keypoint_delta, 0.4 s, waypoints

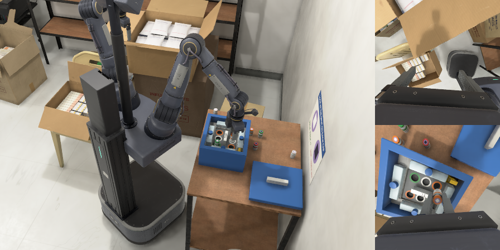R 247 1261 1164, -1 100 0, 25 0 -97, 23. L -359 1145 1860, 0 100 0, 71 0 -71, 110. Base. Camera 1436, 2 72 70, 100 -2 0

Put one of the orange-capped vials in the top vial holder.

R500539503503500493499500508 L500500500
